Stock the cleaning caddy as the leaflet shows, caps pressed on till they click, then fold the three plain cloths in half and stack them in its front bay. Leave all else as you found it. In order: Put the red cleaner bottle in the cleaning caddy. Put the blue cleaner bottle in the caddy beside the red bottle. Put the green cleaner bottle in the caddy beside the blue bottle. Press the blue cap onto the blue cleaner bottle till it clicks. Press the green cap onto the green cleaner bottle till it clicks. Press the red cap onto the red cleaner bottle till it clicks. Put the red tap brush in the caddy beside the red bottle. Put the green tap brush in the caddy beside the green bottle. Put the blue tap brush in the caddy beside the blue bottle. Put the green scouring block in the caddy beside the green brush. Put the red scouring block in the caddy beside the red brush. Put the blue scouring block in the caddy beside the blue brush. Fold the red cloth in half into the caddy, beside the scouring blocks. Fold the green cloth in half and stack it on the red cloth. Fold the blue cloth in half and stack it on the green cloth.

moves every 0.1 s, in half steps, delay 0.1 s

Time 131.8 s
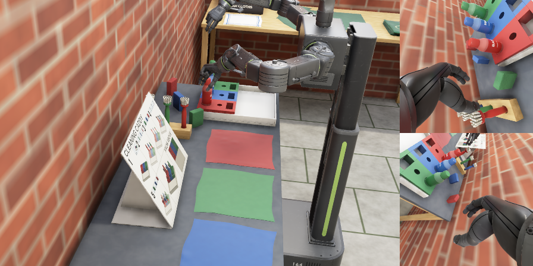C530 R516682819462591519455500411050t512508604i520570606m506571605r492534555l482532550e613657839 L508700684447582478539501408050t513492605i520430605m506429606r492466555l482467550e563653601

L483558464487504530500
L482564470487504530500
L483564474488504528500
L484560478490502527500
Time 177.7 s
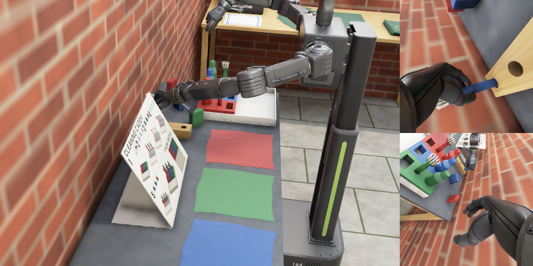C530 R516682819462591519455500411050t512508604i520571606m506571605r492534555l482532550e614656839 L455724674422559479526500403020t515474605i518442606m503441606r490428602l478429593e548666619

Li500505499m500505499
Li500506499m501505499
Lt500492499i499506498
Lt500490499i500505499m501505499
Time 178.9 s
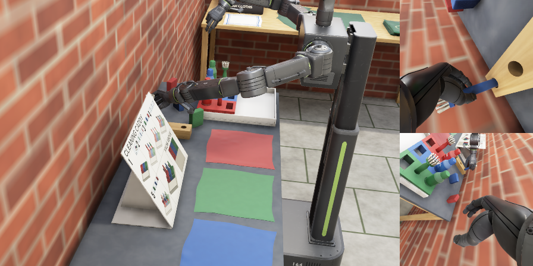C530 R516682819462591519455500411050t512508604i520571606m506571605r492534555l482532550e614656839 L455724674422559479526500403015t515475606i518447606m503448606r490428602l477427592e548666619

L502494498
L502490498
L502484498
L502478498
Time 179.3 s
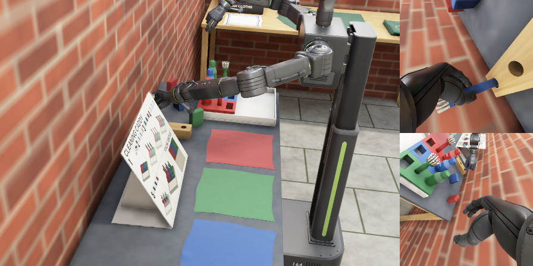C530 R516682819462591519455500411050t512508604i520570606m506571605r492534555l482532550e614656839 L455723674422559479526500403015t515475605i518447606m503448606r490428602l477427592e548665619

L500468498
L502462498
L502456498
L502450498
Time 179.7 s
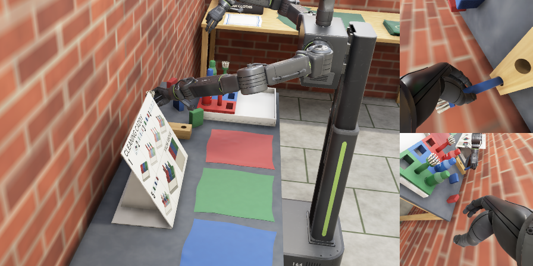C530 R516682819462591519455500411050t512508604i520570606m506571605r492534555l482532550e614656839 L455719674422559479526500403015t515475605i518447606m503448606r490428602l477427592e548662618

L502444498
L502436498
L504420501e503428505
L507406504e507416506
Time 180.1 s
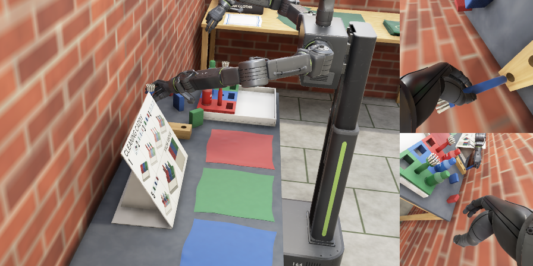C530 R516682819462591519455500411050t512508604i520570606m506571605r492534555l482532550e614656839 L455711674422559479526500403015t515475605i518447606m503448606r490428602l477427592e549655618

L522398513e511414504
L536402524e516420501
L555414538500500500500e519436496
L567428549e518452494
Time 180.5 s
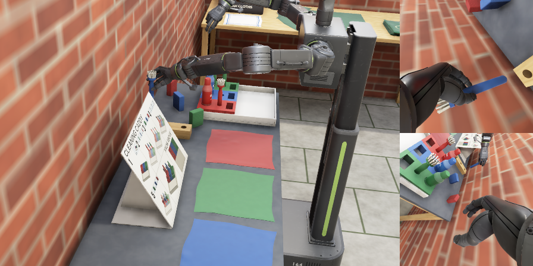C530 R516683819462591519455500411050t512508604i520570606m506571605r492534555l482532550e614656839 L458697676422559479526500403015t515475605i518447606m503448606r490428602l477427592e550643618

L576438555e515464495
L581446560e513468499
L583448561e510470502
L585450563e507470508
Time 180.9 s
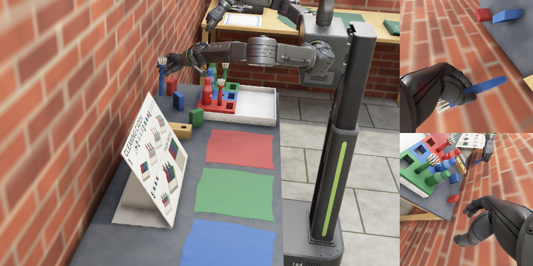C530 R516682819462591519455500411050t512508604i520570606m506571605r492534555l482532550e614656839 L468686684422558479526500403015t515475605i518447606m503448606r490428602l477427592e553636616

L585450563e506466511
L585450563
L585454563
L586456565
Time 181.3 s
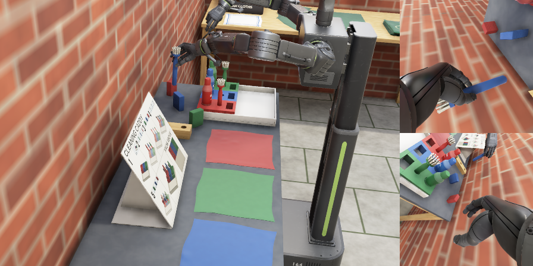C530 R516682819462591519455500411050t512508604i520570606m506571605r492534555l482532550e614656839 L481678694422558479526500403015t515475605i518447606m503448606r490428602l477427592e555631617

L586462565500504500500
L588470568500508500500
L587478570500516500500e495470534
L587486572500522500500
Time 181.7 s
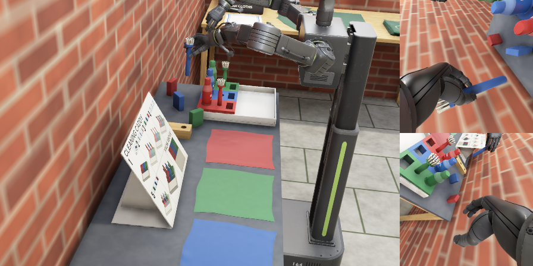C530 R516682819462591519455500411050t512508604i520571606m506571605r492534555l482532550e613656839 L494672705421558480524500403015t515475605i518447606m503448606r490428602l477427592e554626622

L585492571500526500500
L585496571500528500500
L585500573498528500500
L585502573498528500500e488484548
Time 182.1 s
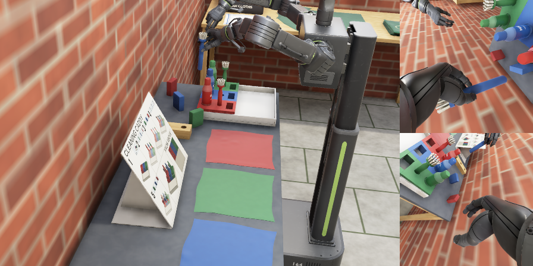C530 R516682819462591519455500411050t512508604i520571606m506571605r492534555l482532550e614656839 L507671717419558490512499401015t515475605i518447606m503448606r490428602l477427592e553622627

L584502575498528500500e486484554
L585504573500528500500e486486556
L581508570500528500500
L576520565500528500500
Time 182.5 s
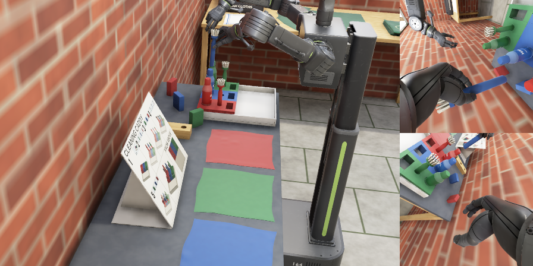C530 R516682819462591519455500411050t512508604i520570606m506571605r492534555l482532550e613656839 L520671730419558501498498400015t515475605i518447606m503448606r490428602l477427592e551620635

L562544556500522498500
L548572543
L533592529
L521604519e459578549
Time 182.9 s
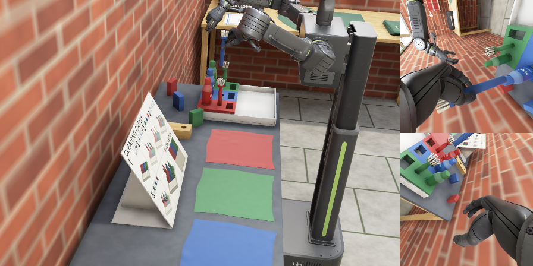C530 R516682819462591519455500411050t512508604i520571606m506571605r492534555l482532550e613656839 L530677740420559511485498401015t515475605i518447606m503448606r490428602l477427592e547622644

L514610511e463584541
L509612506e467586532
L508606502e472588525
L504598499e479582520
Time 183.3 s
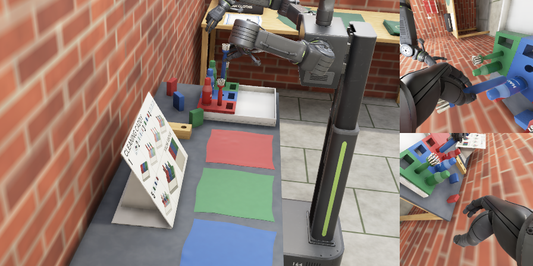C530 R516683819462591519455500411050t512508604i520570606m506571605r492534555l482532550e613656839 L532694743420559512484498401015t515475605i518447606m503448606r490428602l477427592e540635651

L502578498
L503558497
L503534497
L503518497
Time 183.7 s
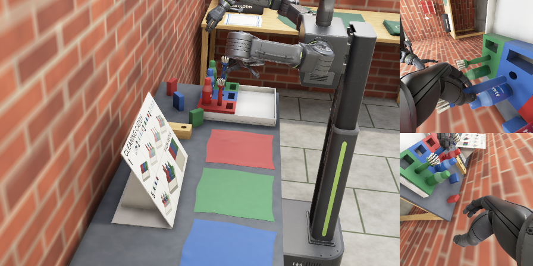C530 R516683819462591519455500411050t512508604i520570606m506571605r492534555l482532550e613656839 L533707743420559512484498401015t515475605i518447606m503448606r490428602l477427592e537646653

hold
hold
hold
hold
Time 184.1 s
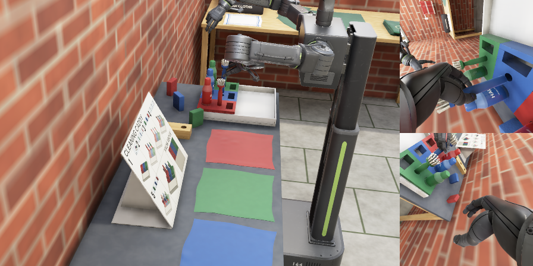C530 R516682819462591519455500411050t512508604i520570606m506571605r492534555l482532550e613656839 L533710743420559512484498401015t515475605i518447606m503448606r490428602l477427592e537648654

L500500498
L500504500498500498500
L498508502497500497500
L497510503495500495500
L500512502497500497500
L500512500
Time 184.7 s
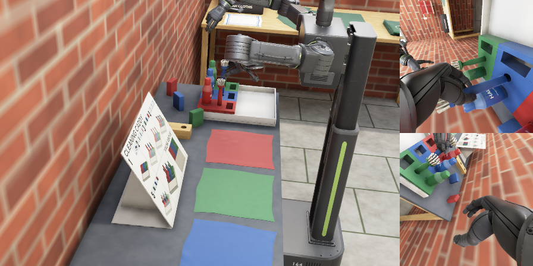C530 R516682819462591519455500411050t512508604i520570606m506571605r492534555l482532550e613656839 L532711744421560511484497401015t515475605i518447606m503448606r490428602l477427592e537648654

L502514498
L503514497
L503514497
L502514498
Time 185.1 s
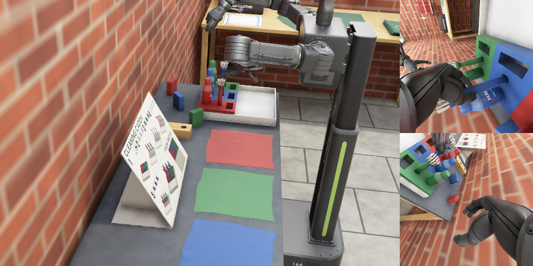C530 R516682819462591519455500411050t512508604i520570606m506571605r492534555l482532550e613656839 L532713744421561510484496401015t515475605i518447606m503448606r490428602l477427592e537650655

L502514498
L502514498
L500514498
L500512498
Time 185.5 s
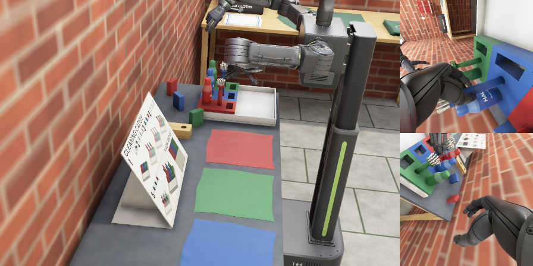C530 R516682819462591519455500411050t512508604i520570606m506571605r492534555l482532550e613656839 L532716744421561510484496401015t515475605i518447606m503448606r490428602l477427592e537652655

L501512496
L503512497
L503514497e499508504
L502514498e499504506
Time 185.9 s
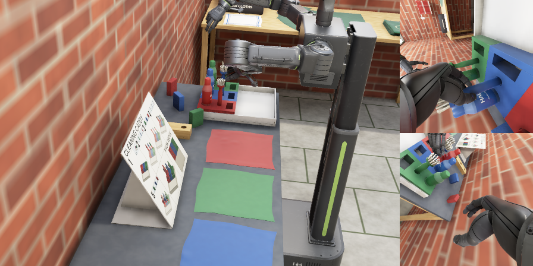C530 R516682819462591519455500411050t512508604i520570606m506571605r492534555l482532550e613656839 L532718744421561510484496401015t515475605i518447606m503448606r490428602l477427592e536654655

L502514498e499510504
L502514498e499510504
L500514498
L500514498
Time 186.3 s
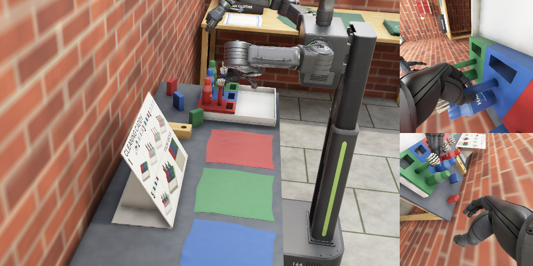C530 R516683819462591519455500411050t512508604i520570606m506571605r492534555l482532550e613656839 L532720744421561510484496401015t515475605i518447606m503448606r490428602l477427592e536655656

L500514498
L503510497
hold
hold
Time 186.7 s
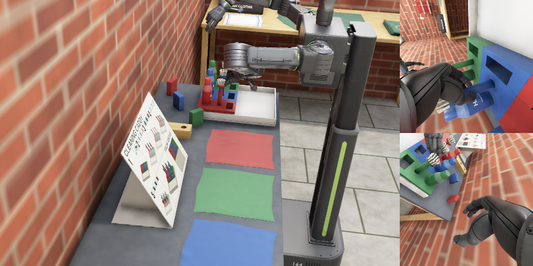C530 R516682819462591519455500411050t512508604i520571606m506571605r492534555l482532550e614656839 L532723744421561510484496401015t515475605i518447606m503448606r490428602l477427592e536657656

hold
hold
L500500498
Lt500496499i500502499m500502499l500499500
Lt500501500i500499500m500499500l500499500
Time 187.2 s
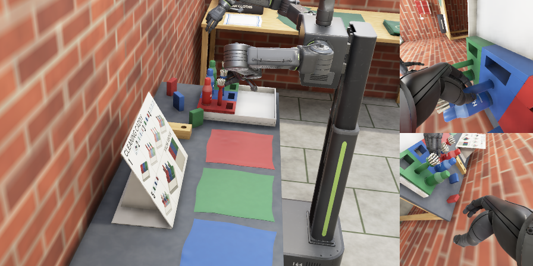C530 R516682819462591519455500411050t512508604i520570606m506571605r492534555l482532550e614656839 L532723744421561510484496401015t515475605i518447606m503448606r490428602l477427592e536657656

Lr500499500
Lt500502500i500498500m500498500r500498500l500498499
Lt500502500i500498500m500498500r500497500l500498499
Lt500503500i500496500m500497500r500496500l500496499
Lt499507500i500492500m500492500r500491500l499491497
Lt499512499i500488499m500487499r500489500l499487494
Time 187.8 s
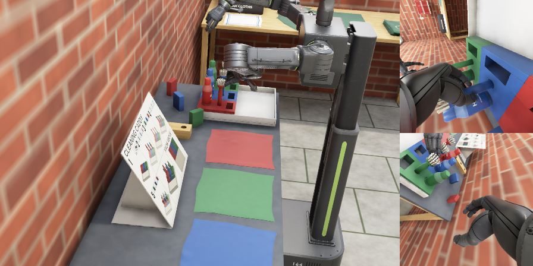C530 R516683819462591519455500411050t512508604i520570606m506571605r492534555l482532550e613656839 L532723744421561510484496401021t515478606i518444606m503445606r490425602l478427592e536658656

Lt498515499i499485499m500486500r500488500
Lt499517499i499483499m500484500r500492500
Lm500487500r500495500l499495497
hold
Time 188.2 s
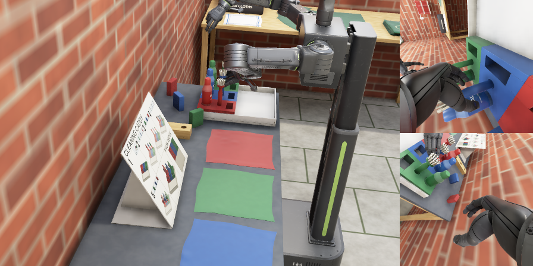C530 R516682819462591519455500411050t512508604i520570606m506571605r492534555l482532550e613656839 L532723744421561510484496401051t513493605i518428605m503430606r489412602l478417588e536658656

Li500498500
hold
hold
hold
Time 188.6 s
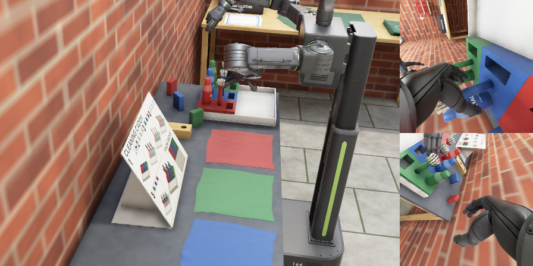C530 R516682819462591519455500411050t512508604i520571606m506571605r492534555l482532550e614656839 L532723744421561510484496401066t513500605i517421605m503421605r489410602l477415587e536658656

hold
Lr500502500
Lr500503500
Lr500504500l499498499
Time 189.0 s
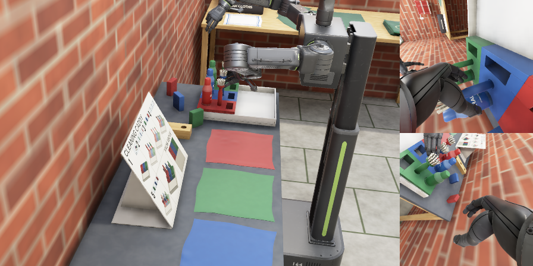C530 R516682819462591519455500411050t512508604i520571606m506571605r492534555l482532550e614656839 L532723744421561510484496401066t513500604i517421605m503421605r489410602l477415587e536658656

Lr500504500l499499500
Lr500504500l499501500
L502498498r500504500l500502501
Lr500505500l500503501e502534482
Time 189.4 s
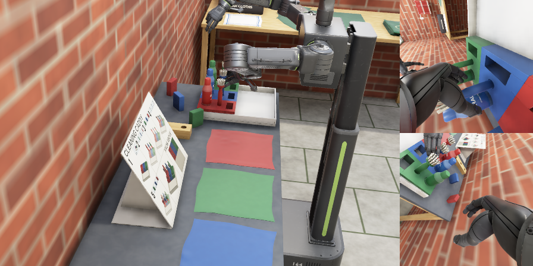C530 R516682819462591519455500411050t512508604i520570606m506571605r492534555l482532550e614656839 L532723744421561510484496401066t513500604i517421605m503421605r489416602l477415587e536658656

Lr500505500l500503502e506570462
Lr500503500l500504502e512598452
Ll500502501e521610451
Ll500502501e528614455
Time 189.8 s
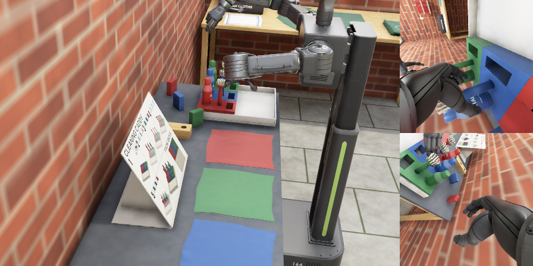C530 R516682819462591519455500411050t512508604i520570606m506571605r492534555l482532550e613656839 L532723744421561510484496401066t513500604i517421605m503421605r490421602l477419589e537665652

L503494497e528596465
L505480495e519556477
L507460495
L507438497
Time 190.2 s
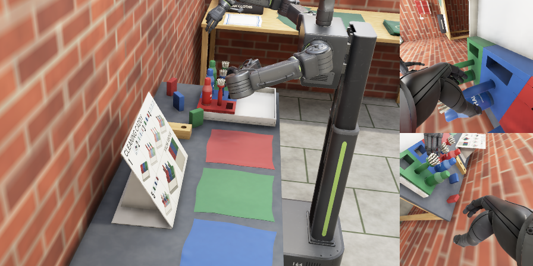C530 R516682819462591519455500411050t512508604i520571606m506571605r492534555l482532550e614656839 L532721744422561510484496401066t513500604i517421605m503421605r490421602l477420590e541680646

L505422497
L502412498
L502410498
L500408498
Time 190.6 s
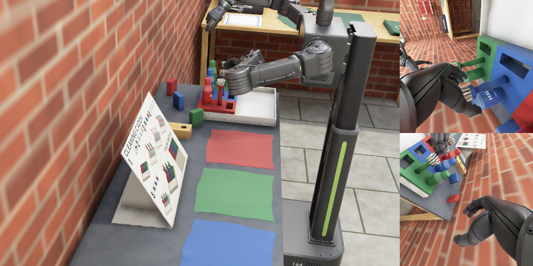C530 R516683819462591519455500411050t512508604i520571606m506571605r492534555l482532550e614656839 L533710744421561510484496401066t513500604i517421605m503421605r490421602l477420590e540676646

L501408494e490434500
L496410489e493430494
L492420480500502498500e498436473
L484438468499508496500e506448452
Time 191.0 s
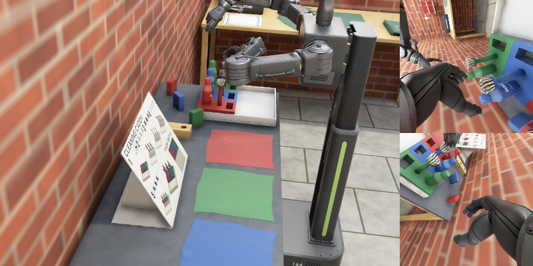C530 R516683819462591519455500411050t512508604i520571606m506571605r492534555l482532550e614656839 L532696743421561511484496401066t513500604i517421605m503421605r490421602l477420590e538666646

L475458454496514491500
L470476440496518489500
L465488433497520487500
L462494429497520487500
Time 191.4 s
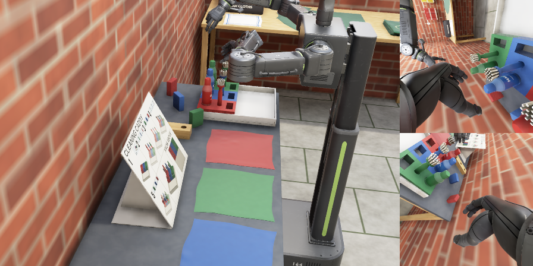C530 R516683819462591519455500411050t512508604i520570606m506571605r492534555l482532550e613656839 L529690736425564515477495403066t513500604i517421605m503421605r490421602l477420590e540658637

L462496429497520487500
L462496429497518485500
L462496429497518485500
L460496428497518485500
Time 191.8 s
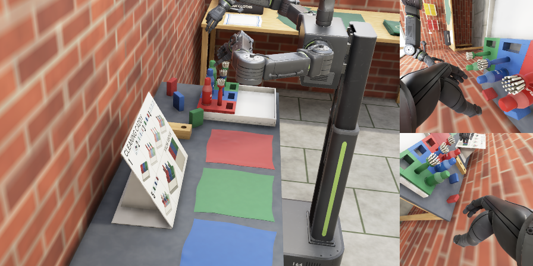C530 R516682819462591519455500411050t512508604i520570606m506571605r492534555l482532550e614656839 L523689726432570521466495406066t513500604i517421605m503421605r490421602l477420590e546655622

L460496428497520487500
L460494428497520487500
L460496428497520487500
L460496430497520487500
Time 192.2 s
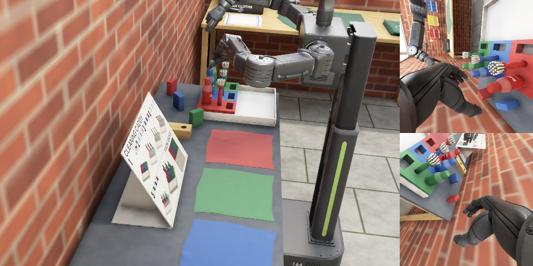C530 R516682819462591519455500411050t512508604i520570606m506571605r492534555l482532550e614656839 L517689715440575526456496410066t513500604i517421605m503421605r490421602l477420590e552652613

L462498431497520487500e520510476
L465502435497520487500
L466510440497520487500
L469520444497520487500
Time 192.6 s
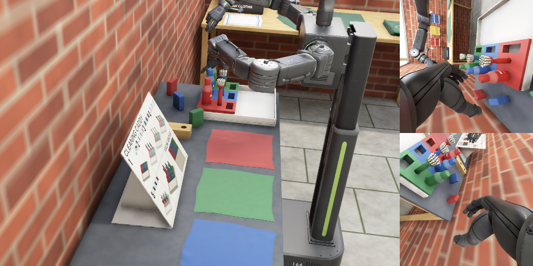C530 R516682819462591519455500411050t512508604i520570606m506571605r492534555l482532550e614656839 L511689704448580531446498416066t513500604i517421605m503421605r490421602l477420590e556654608

L472534449496520489500
L473550453496522491500
L478566461495520493500
L482576470495520495500
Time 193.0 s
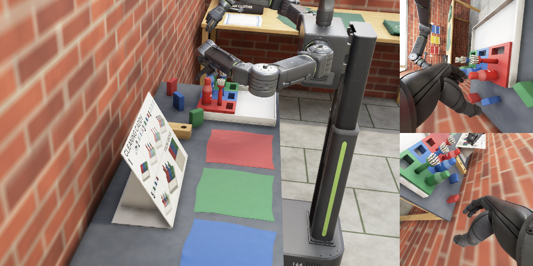C530 R516682819462591519455500411050t512508604i520570606m506571605r492534555l482532550e614656839 L506695697457583535437500422066t513500604i517421605m503421605r490421602l477420590e556658608

L485582476495518497500
L488586481495518497500e485534521
L489584483497518497500e485532523
L491580484497516497500e487530522
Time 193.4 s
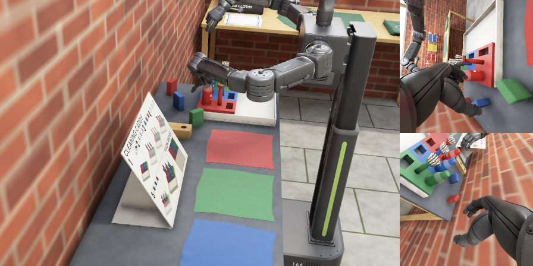C530 R516682819462591519455500411050t512508604i520570606m506571605r492534555l482532550e614656839 L504708693463585537429500429066t513500604i517421605m503421605r490421602l477420590e554664610

L493568486497514497500e487526522
L494554489497510497500
L498538491
L501520496498504500500
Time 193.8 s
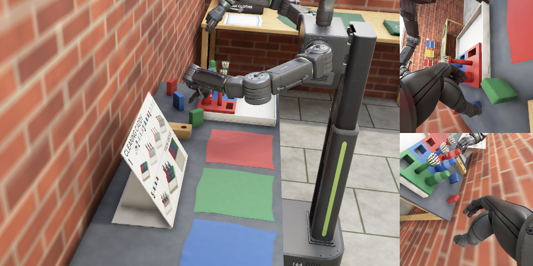C530 R516682819462591519455500411050t512508604i520571606m506571605r492534555l482532550e614656839 L502719691468587538424501435066t513500604i517421605m503421605r490421602l477420590e553668613

hold
L502502498
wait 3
Lt499502500i501497500m501499500r500505500l500501500
Lt500506500i502494500m501495500r500524494l502514503
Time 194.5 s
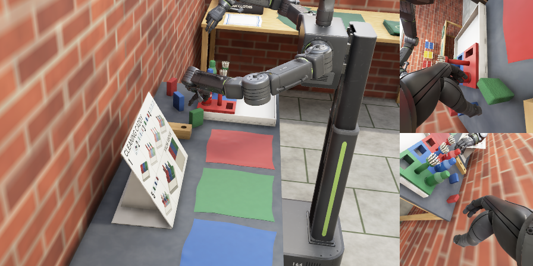C530 R516682819462591519455500411050t512508604i520570606m506571605r492534555l482532550e614656839 L502721691468587538423500436066t513500604i517421605m503421605r490421602l477420590e552669614

Lt500509499m502492500r501542476l505537495
Lt500509499i502493500m502491500r502538461l506546474
Li501495499r502522461l503532459
Lr500505477l501512468
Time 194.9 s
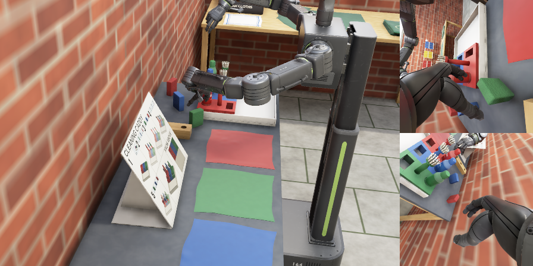C530 R516682819462591519455500411050t512508604i520570606m506571605r492534555l482532550e614656839 L502721691468587538423500436081t513508604i519415605m505414605r491460581l481456586e552669614

Lr501501490l499500483
Lm500499500r500500496l500500497
Lr500500498l501500498
Lr500500499l501500498
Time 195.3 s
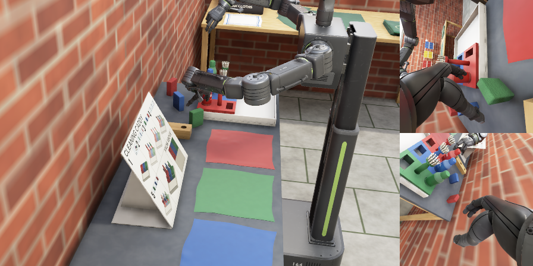C530 R516682819462591519455500411050t512508604i520570606m506571605r492534555l482532550e614656839 L502721691468587538423500436081t513511603i520411604m505411605r492466557l481468552e552669614

Ll500499498
Ll500500499
Ll500499499
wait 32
L502500498
L502506498
L500514498
L500526498
